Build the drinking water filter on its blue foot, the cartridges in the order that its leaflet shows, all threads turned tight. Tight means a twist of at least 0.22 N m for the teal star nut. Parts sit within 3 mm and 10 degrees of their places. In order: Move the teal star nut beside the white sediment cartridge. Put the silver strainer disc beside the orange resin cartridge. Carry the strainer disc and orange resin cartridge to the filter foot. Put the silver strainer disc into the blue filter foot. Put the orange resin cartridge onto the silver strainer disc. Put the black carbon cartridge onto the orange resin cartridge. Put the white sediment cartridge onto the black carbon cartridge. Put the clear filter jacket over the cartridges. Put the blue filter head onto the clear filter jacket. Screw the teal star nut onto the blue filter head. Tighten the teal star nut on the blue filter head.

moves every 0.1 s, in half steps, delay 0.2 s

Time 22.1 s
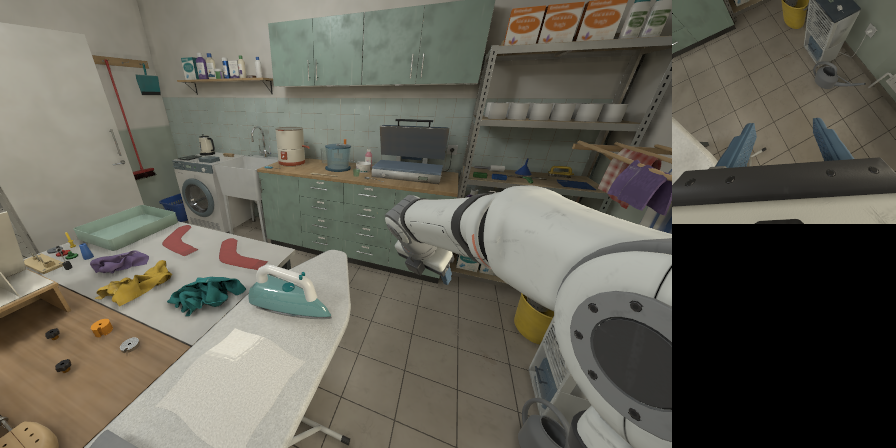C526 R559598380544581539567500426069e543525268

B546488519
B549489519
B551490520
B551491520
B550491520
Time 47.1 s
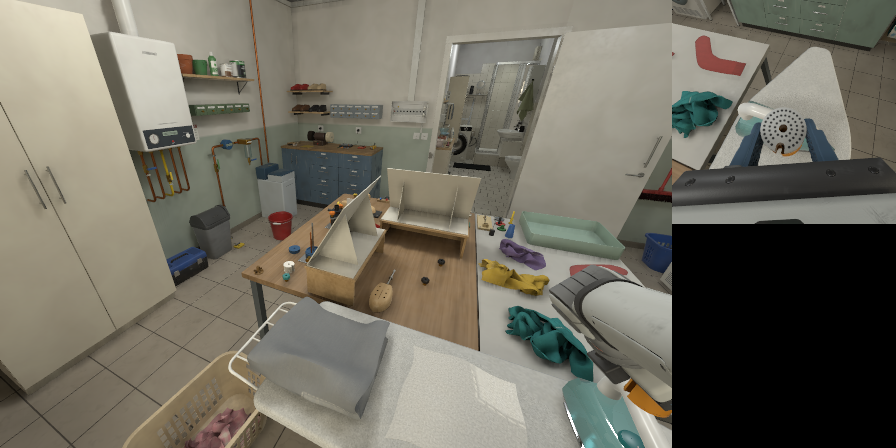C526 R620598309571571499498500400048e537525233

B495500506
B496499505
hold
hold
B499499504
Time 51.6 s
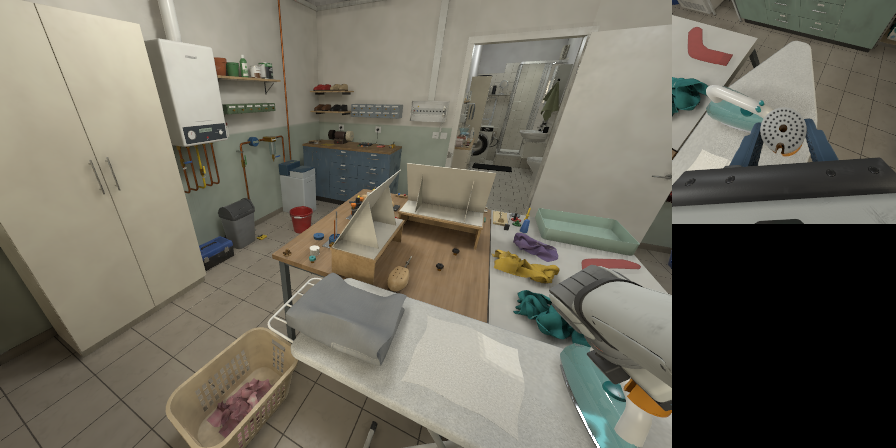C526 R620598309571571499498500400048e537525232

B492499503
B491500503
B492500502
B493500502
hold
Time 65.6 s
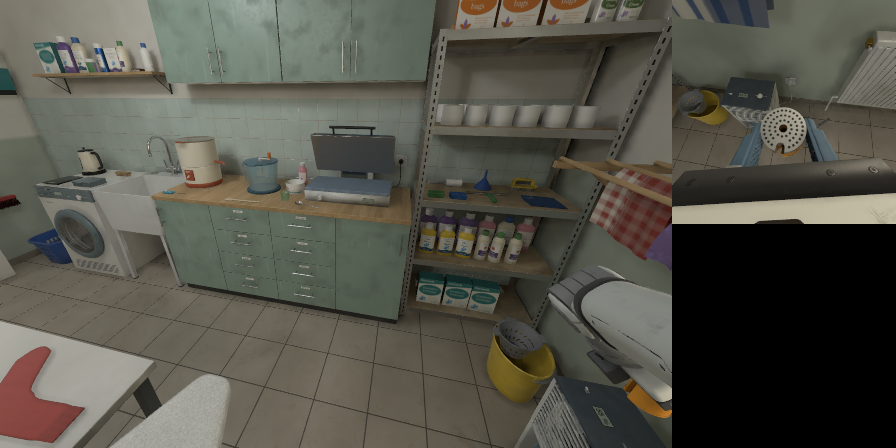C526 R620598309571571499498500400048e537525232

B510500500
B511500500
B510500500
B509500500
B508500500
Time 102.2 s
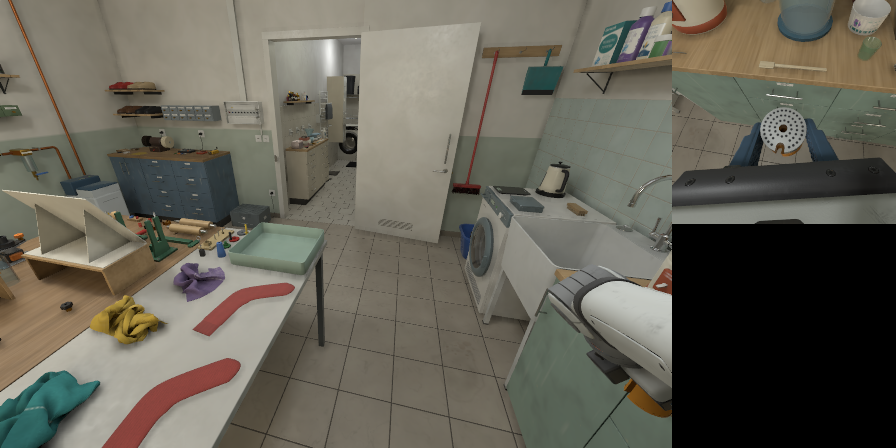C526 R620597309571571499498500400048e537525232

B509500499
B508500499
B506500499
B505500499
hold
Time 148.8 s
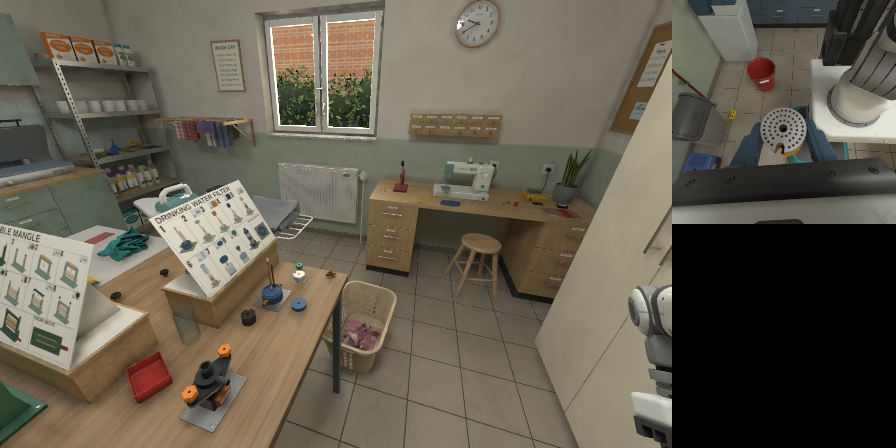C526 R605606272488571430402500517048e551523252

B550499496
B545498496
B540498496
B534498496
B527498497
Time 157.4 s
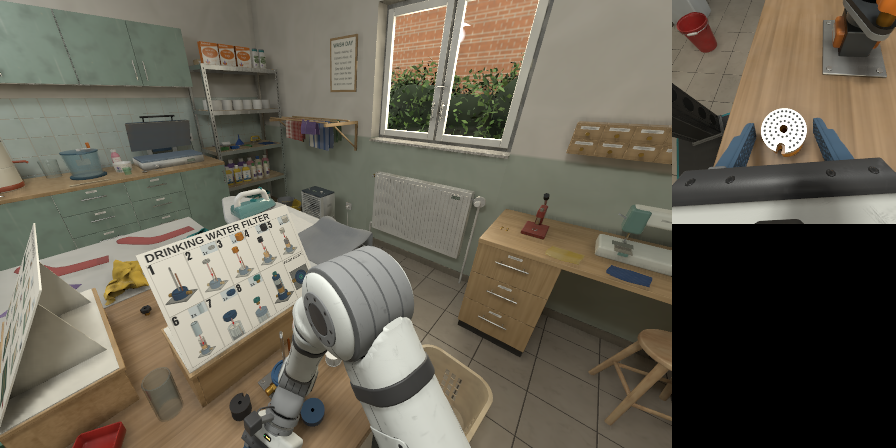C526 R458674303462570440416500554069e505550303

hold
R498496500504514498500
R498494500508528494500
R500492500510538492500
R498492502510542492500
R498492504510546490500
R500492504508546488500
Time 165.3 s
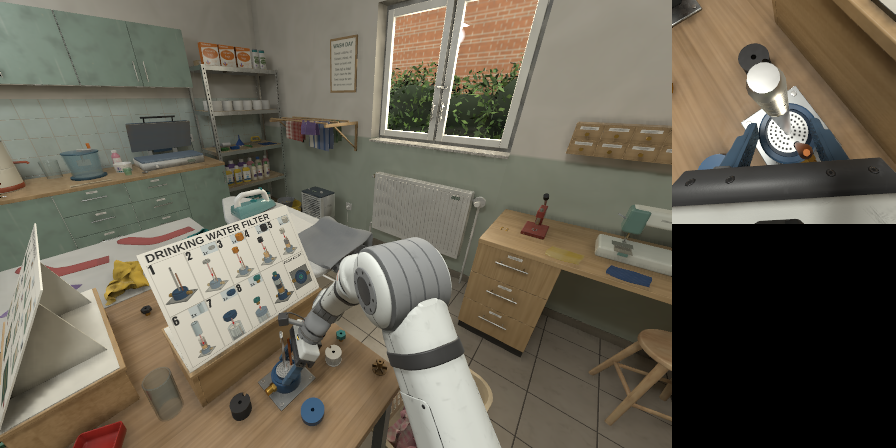C526 R465667365447583484472501596066e519552314

R496500512
R496482512
R498456512
R500416514
R506398502
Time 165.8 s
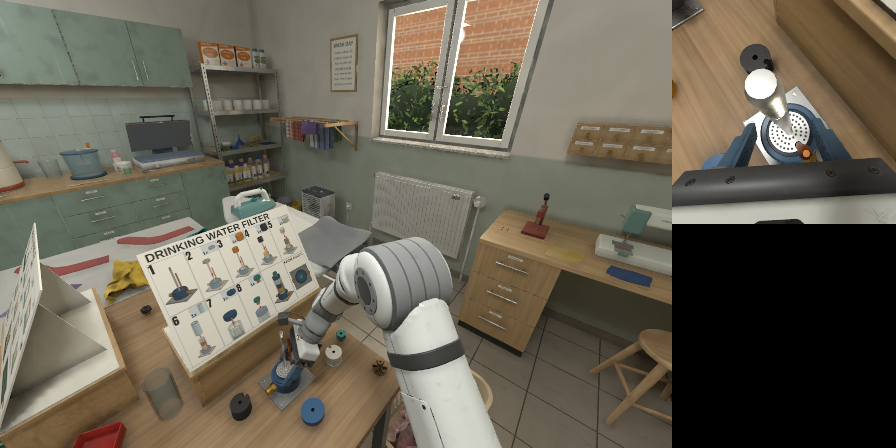C526 R465666365447583483472502596069e519552313

R506390502
R504388500
R502388494
R496394482498502504500
R487422448498504510500
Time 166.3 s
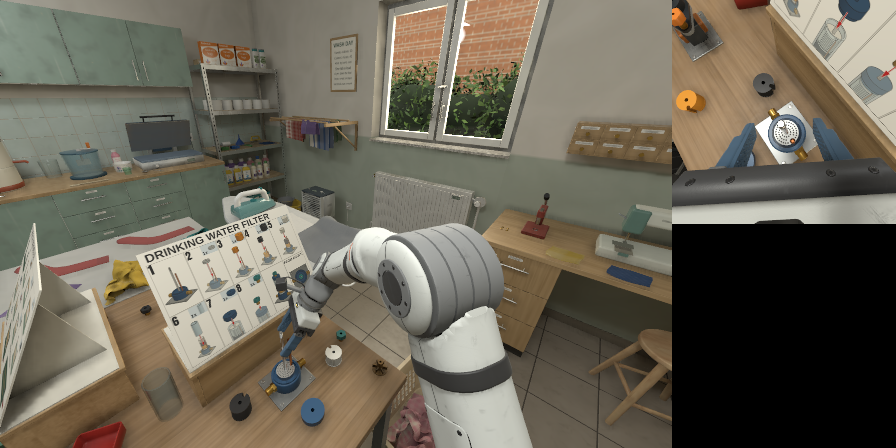C526 R466638366447583485472500596069e524541302

R481454414496504514500
R481490394496502514500
R483518394496502510500
R487544402498504504500
R487560408500506500500
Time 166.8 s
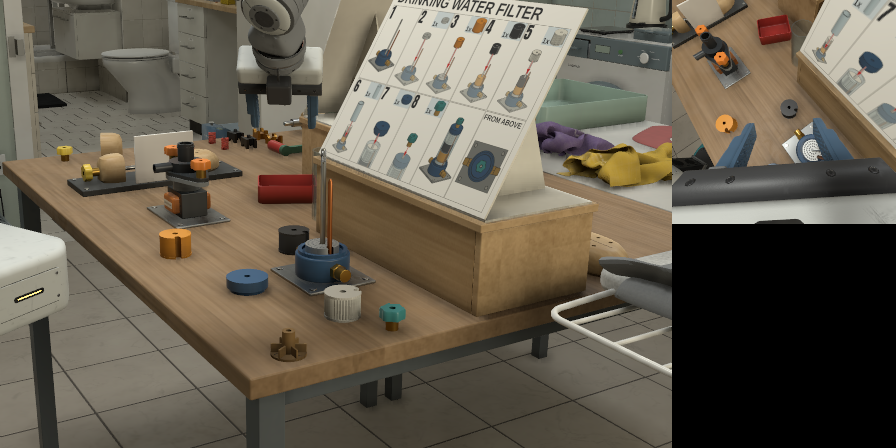C518 R480570588502578563600500498069e403476540

R420570534498506501500
R424576531498506501500
R426576530496506501500
R426576530496506501500
R427576530496506501500
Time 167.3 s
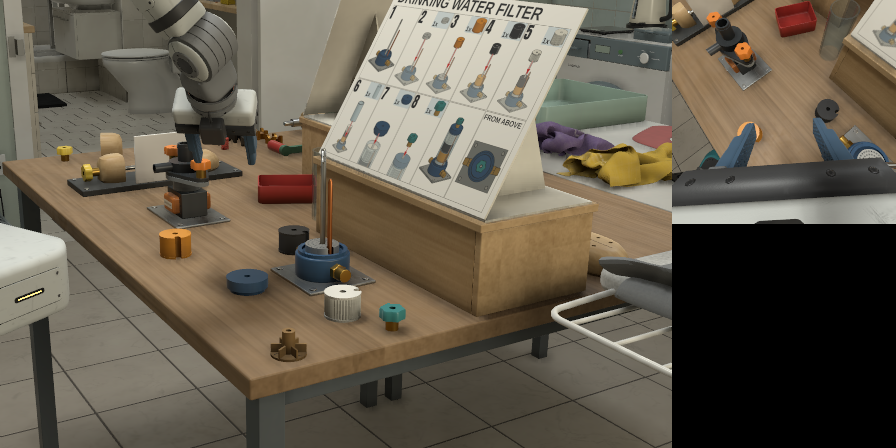C518 R459587597505578563600500492069e395473543

R431572527496506501500
R444558521
R460540514498502501500
R481522508
hold
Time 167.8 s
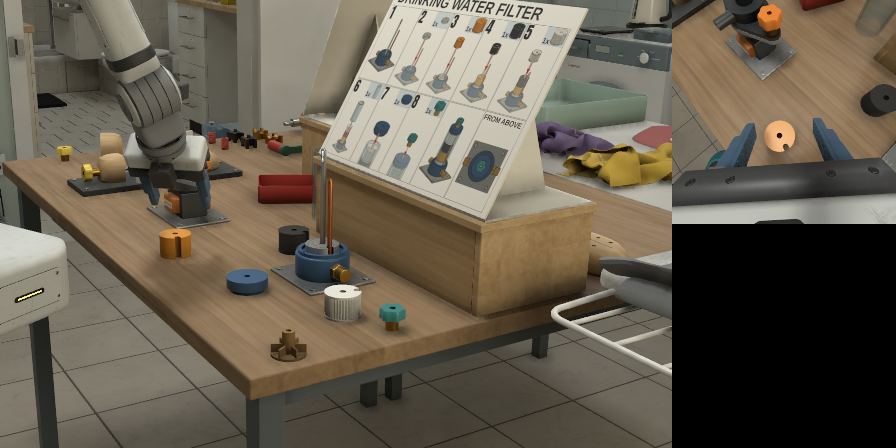C518 R442604604507580560599500488069e398475551

R500500500
hold
R500502500
R500516500
R500534500
R502544499
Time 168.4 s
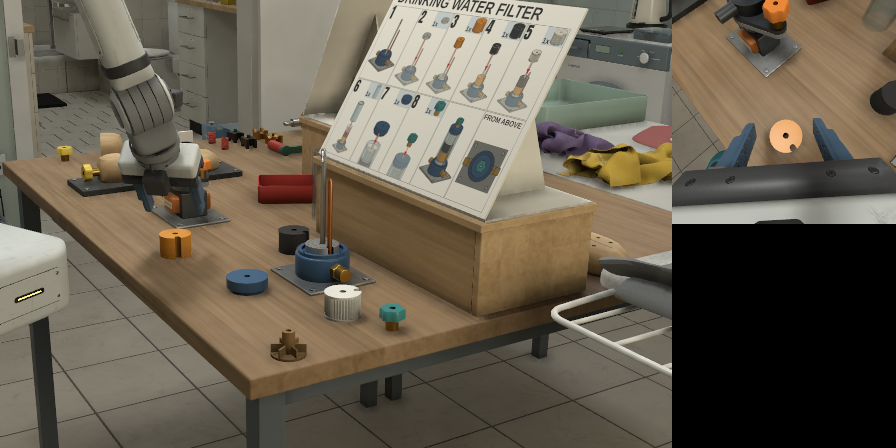C518 R440607604507580560599501487069e399476552

R502544499
R500540500
R500534500499502498500
R500520500
hold
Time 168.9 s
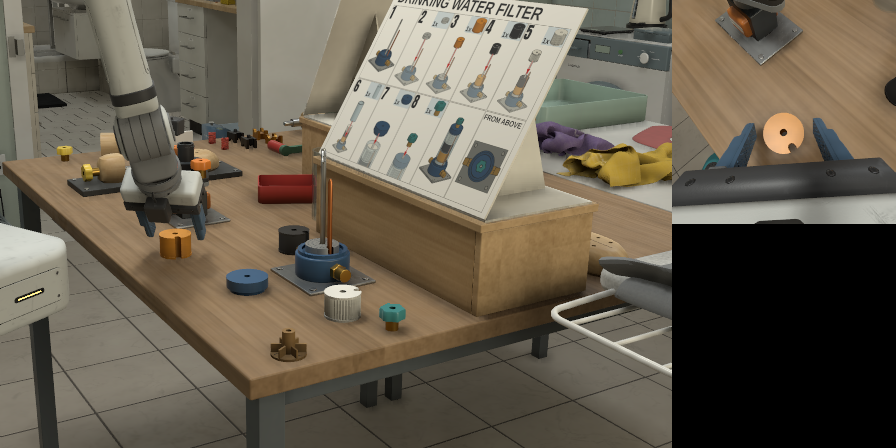C518 R441617604507580560599501487069e409482557

hold
R500498500500500500468
hold
hold
hold
hold
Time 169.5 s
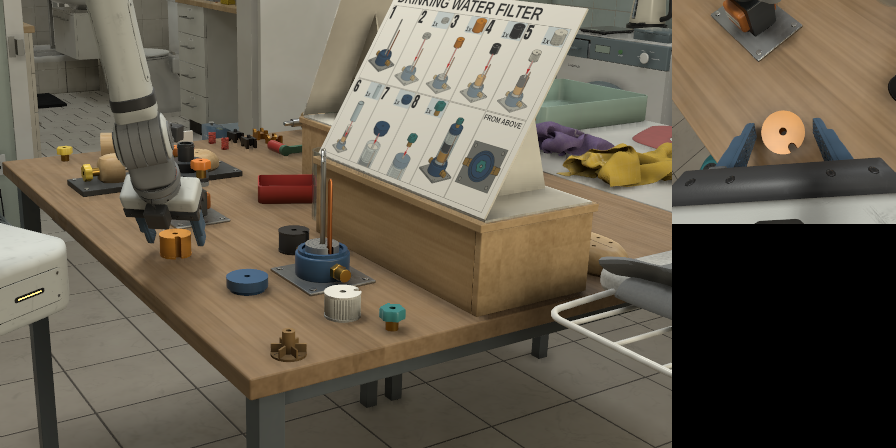C518 R441619604508580559599500487064e411483558

hold
hold
hold
R502480499
R508456498500498500500
R527432492502496499500
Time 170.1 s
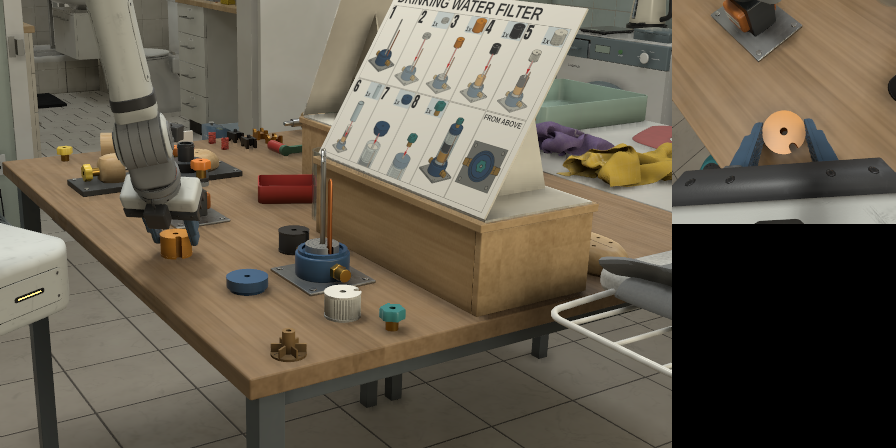C518 R441619604508580559599500487048e411483558

R546420486502494501500
R561416482502492501500
R567416480502492499500
R572418481502492499500
R572420481502490499500
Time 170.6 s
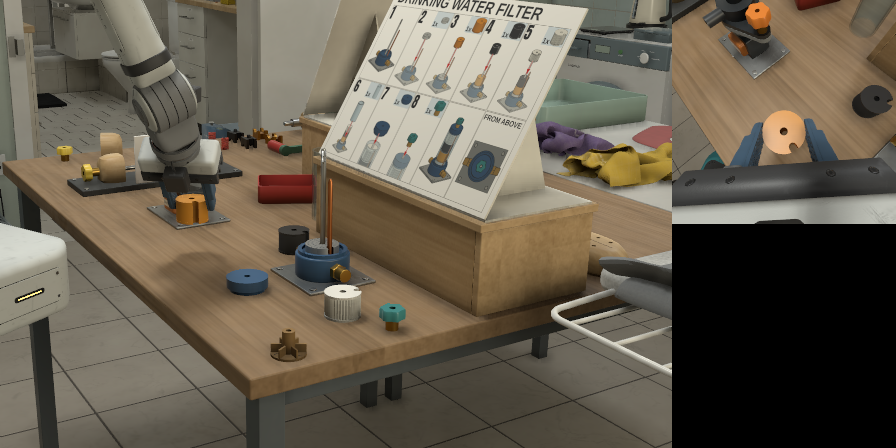C518 R449602602505579561600500491048e401476550

R573422478500490500500
R573422478502490499500
R575424480502492499500
R577426479502492499500
R581436476500492500500
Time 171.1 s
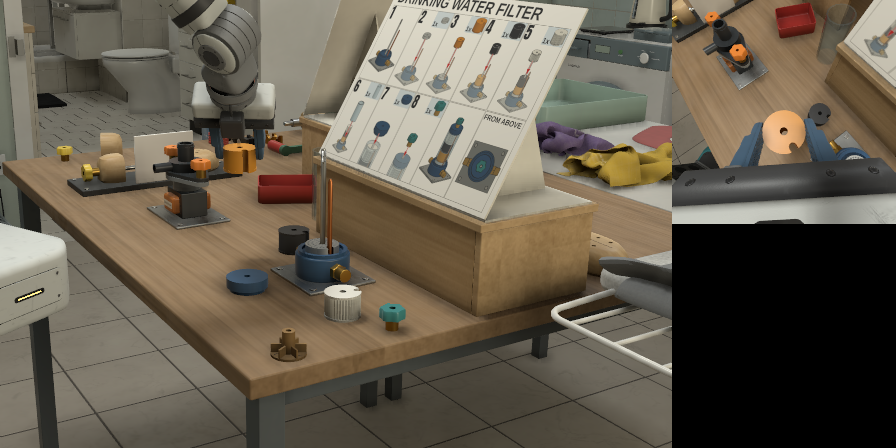C518 R468581597500578562600500499048e399475544

R579448472498492501500
R568470476496492499500
R551488481
R526498490498498499500
hold
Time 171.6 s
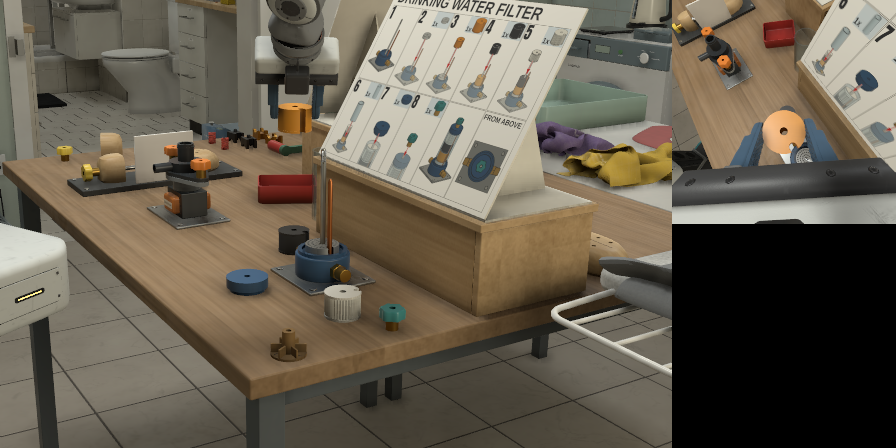C518 R488566590496579561600500507048e408479542

hold
hold
R510506485
R521514467
R527518459
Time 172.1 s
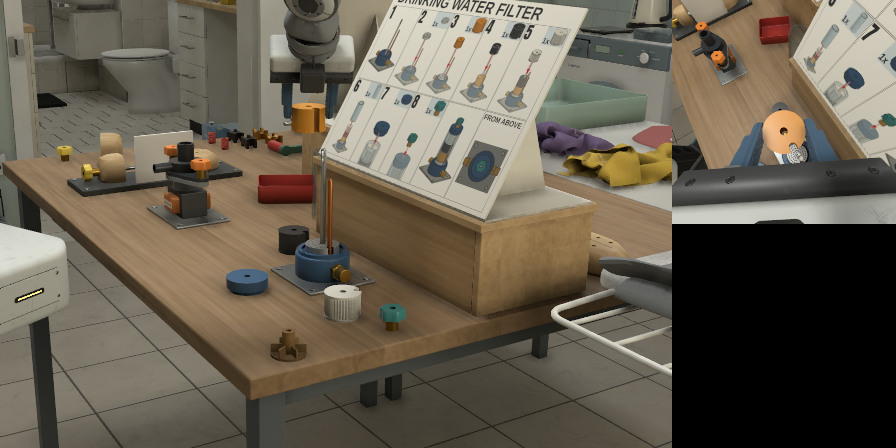C518 R491566589496580560600500508048e410480542

R525516464
R515514479
R506512492
R500512500
R498510501
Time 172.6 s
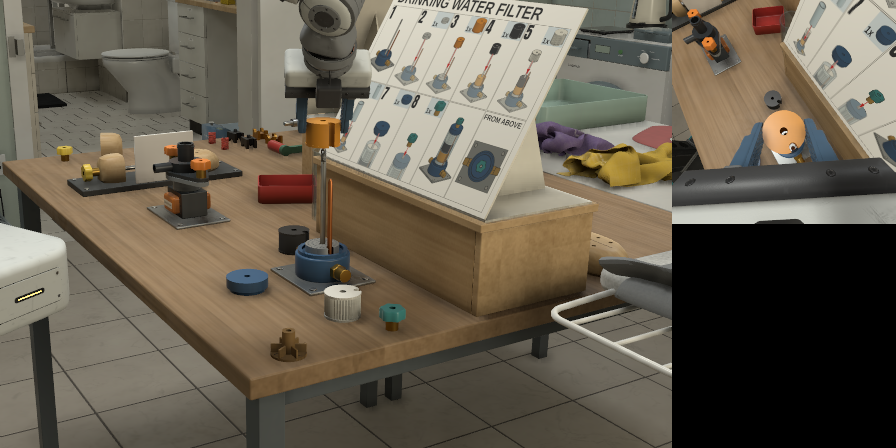C518 R497570581495580560600500508048e416483539

R500506500
hold
hold
R499500498
R500504500
R500518500
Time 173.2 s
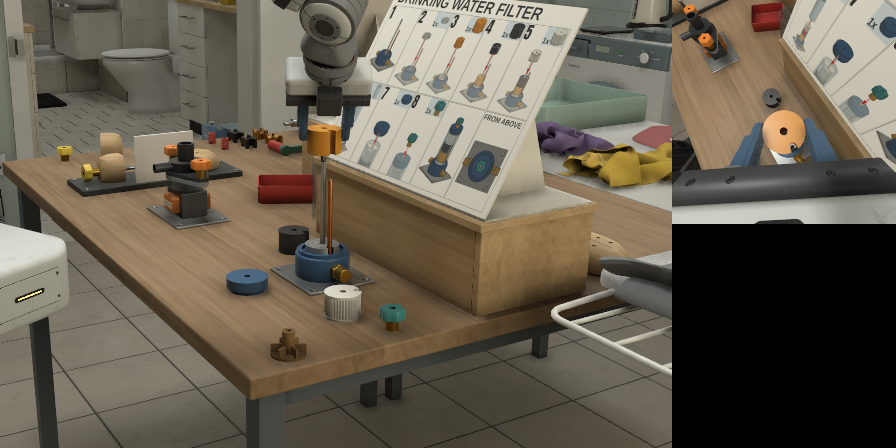C518 R497572581496580560600500508048e417483540

R500536500
R500554500
R500564500
R498570501
R498570499
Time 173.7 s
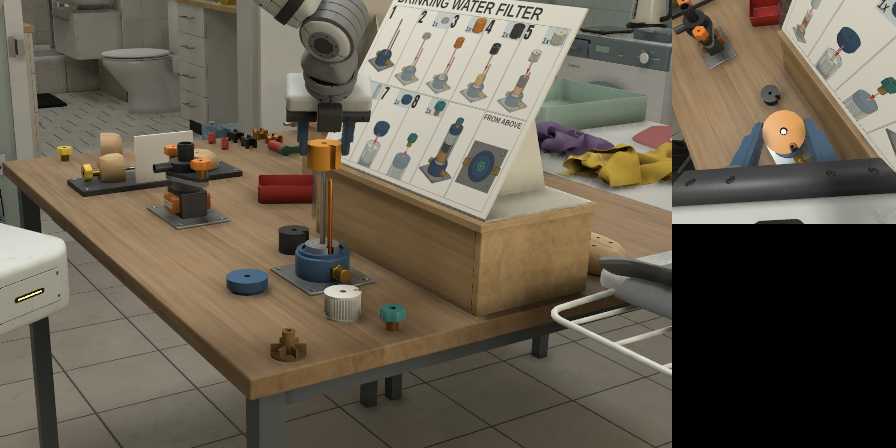C518 R497579581495580560600500508048e420485540

R499570498
R500566500
R500560500
R500548500
R500532500
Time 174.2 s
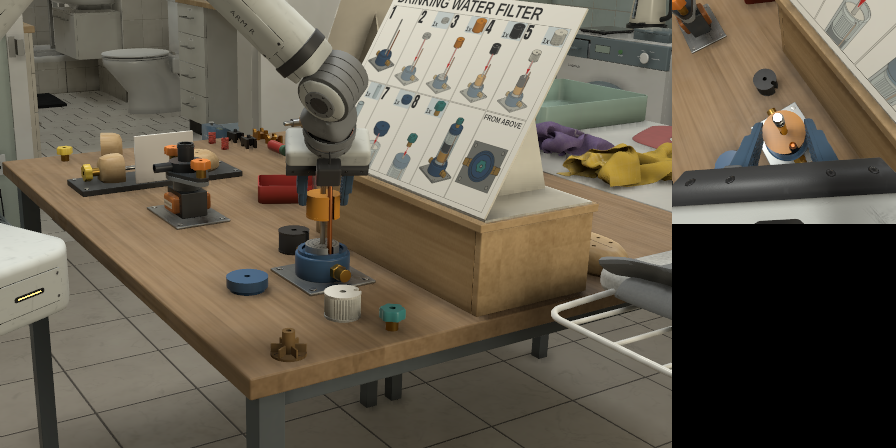C518 R497597581495580560600500508048e428492540

R498520501
R498508501
hold
hold
R500500500500500500521
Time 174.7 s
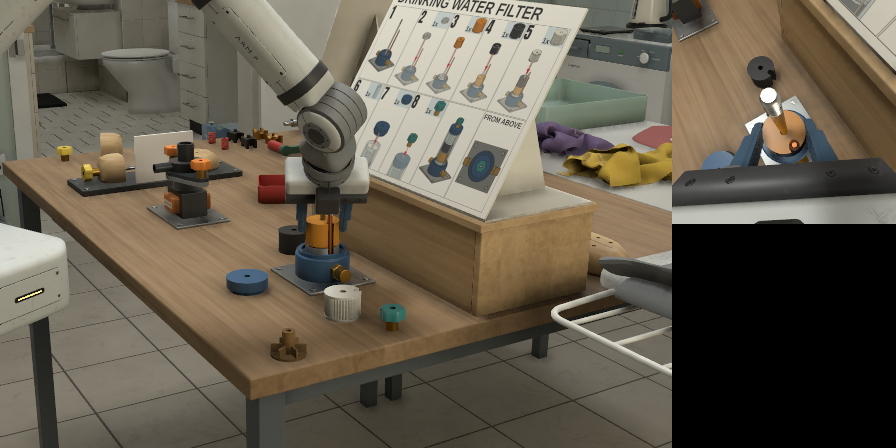C518 R497606581495580560600500508048e432495541

hold
hold
hold
hold
hold
R499496498
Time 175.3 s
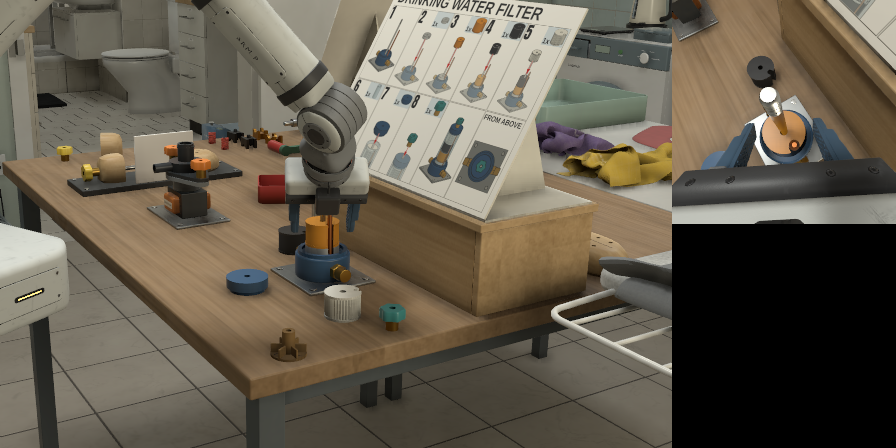C518 R497606581495580560600500508069e432495541

R499478498
R501456496
R501426496
R500406494
R500394494
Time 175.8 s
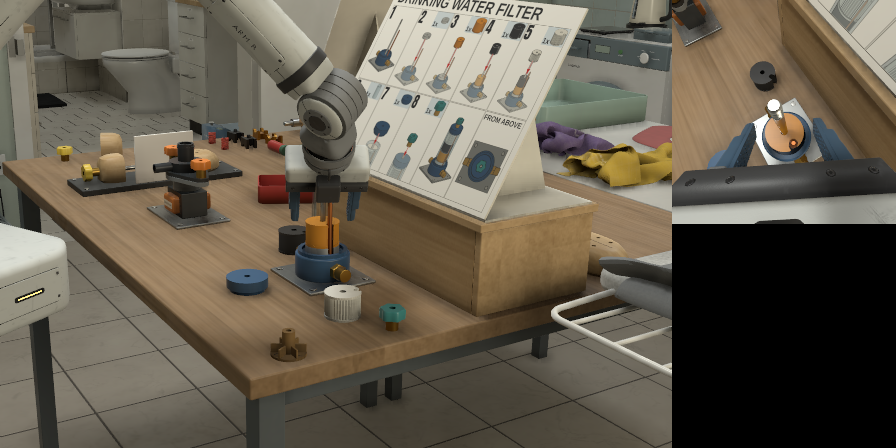C518 R497599580496580560600500508069e429493540

R499394496498498501500
R498410509492482500500
R493432525480462497500
R486474537471446494500
R477508542467438489500
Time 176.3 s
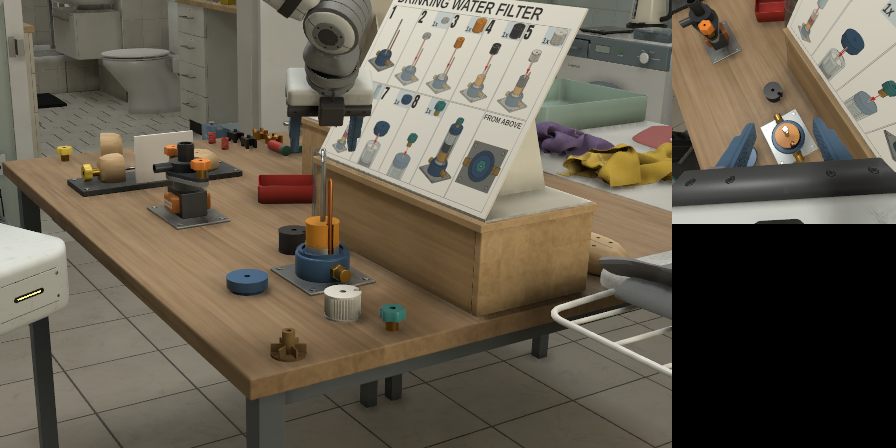C518 R497574580491582556599500516069e419485540

R473536543466436483500
R476546545467436479500
R476552547469436474500
R478556546473434472500
R481564547479434473500
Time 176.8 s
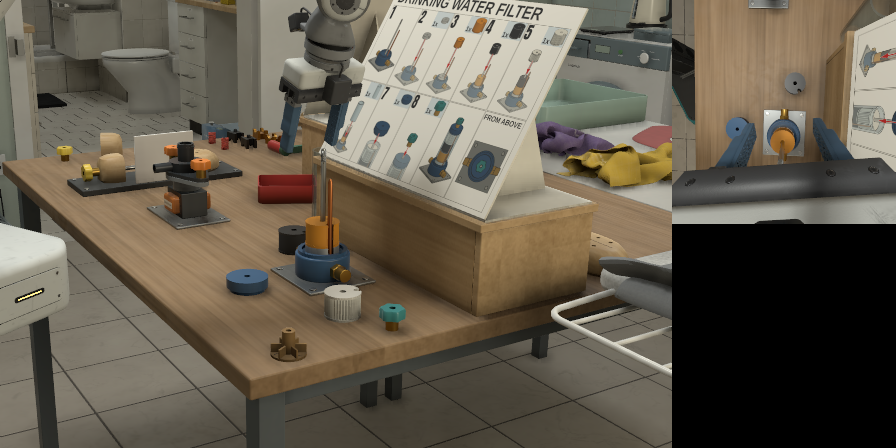C518 R491579592483596520575500566069e419487552

R482574551484434475500
R484584551490442482500
R487584548497452490500
R494570537501466496500
R499548525501478498500
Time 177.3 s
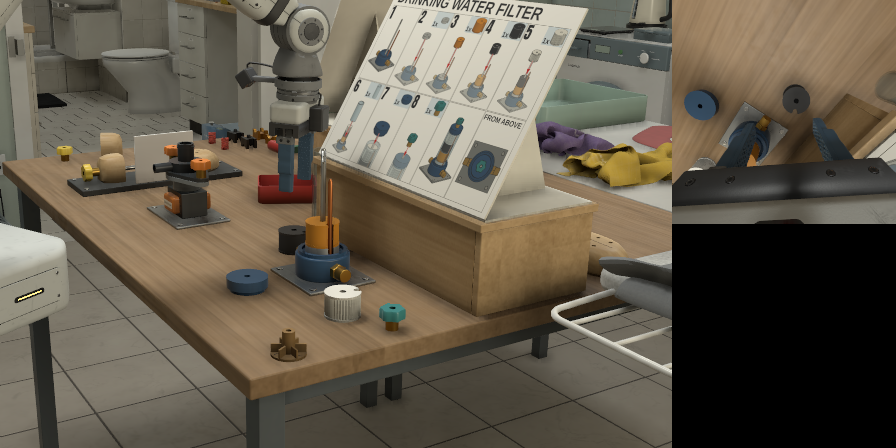C518 R486598605499600500528500596069e417489565

R500524513
R499508504500498500500
hold
R500498500
R500500500
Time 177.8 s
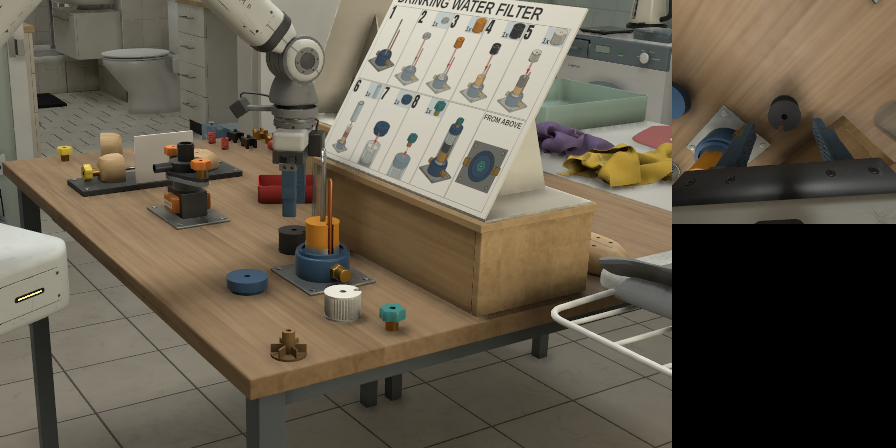C518 R486607609500600500514500599069e421494571

R500512500
R500528500
R501538502
R501540502
R500536500
R500528500
